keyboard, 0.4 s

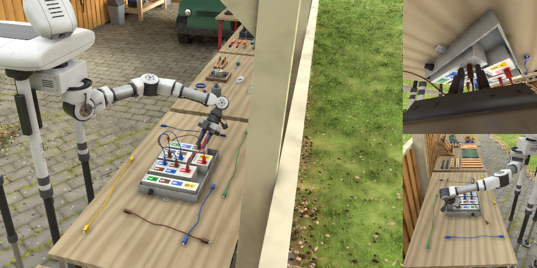R 17 954 1622, -44 79 -42, 69 0 -72, 26. Base. Camera 1026, 1 48 88, 100 -2 0

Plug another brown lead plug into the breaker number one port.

> d3 r6 w4
